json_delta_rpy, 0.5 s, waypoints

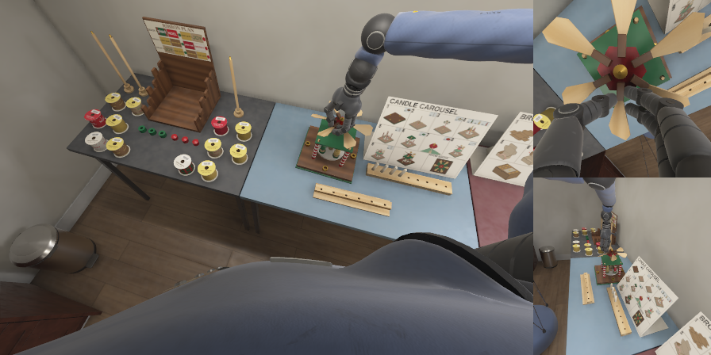R 698 -361 242, 6 3 -100, -86 -50 -7, 10, tips 0 -19 177, 15 11 178, -15 15 177. Base. Camera 122 -17 931, 48 -6 -88, -12 -99 0

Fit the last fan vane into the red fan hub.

{"arm": {"position": {"x": 7.8, "y": 4.4, "z": -2.1}, "rotation": {"roll": 0.1, "pitch": 0.1, "yaw": -12.0}, "grip": 0.00, "thumb": {"thumb_x": 0.0, "thumb_y": 2.0, "thumb_z": 0.0}, "index": {"index_x": 0.0, "index_y": -1.2, "index_z": -0.1}, "middle": {"middle_x": 0.0, "middle_y": -1.0, "middle_z": 0.0}}}
